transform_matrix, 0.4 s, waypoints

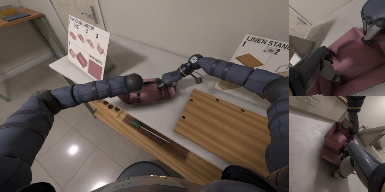R 538 -161 9, 0 12 -99, -6 99 12, 24, tips 16 19 107, 17 73 108, 6 44 74, -10 40 66, -21 39 60. L 529 2 15, 0 -1 -100, -100 -7 0, 52, tips 13 0 124, 14 -91 125, 6 -44 73, -10 -41 65, -21 -39 58. Base. Head -4 53. Camera 121 -6 518, 61 -4 -79, -7 -100 0
right matrix: -0.998 -0.063 -0.002 0.538 -0.063 0.990 0.123 -0.161 -0.006 0.123 -0.992 0.009; gripper: 0.024; thumb: 0.016 0.019 0.107; index: 0.017 0.073 0.108; middle: 0.006 0.044 0.074; ring: -0.010 0.040 0.066; little: -0.021 0.039 0.060
left matrix: 0.067 -0.998 0.005 0.529 -0.998 -0.067 -0.008 0.002 0.008 -0.004 -1.000 0.015; gripper: 0.052; thumb: 0.013 0.000 0.124; index: 0.014 -0.091 0.125; middle: 0.006 -0.044 0.073; ring: -0.010 -0.041 0.065; little: -0.021 -0.039 0.058
base: 0.000 0.000 0.000
head: -0.072 0.919

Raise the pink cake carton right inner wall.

right matrix: -0.998 -0.058 -0.013 0.538 -0.059 0.974 0.219 -0.144 0.000 0.219 -0.976 0.043; gripper: 0.022; thumb: 0.016 0.021 0.106; little: -0.021 0.039 0.059
left matrix: 0.066 -0.998 0.001 0.527 -0.998 -0.066 0.001 0.004 -0.001 -0.001 -1.000 -0.001; gripper: 0.050; thumb: 0.015 -0.002 0.125; index: 0.015 -0.091 0.125; ring: -0.010 -0.041 0.064
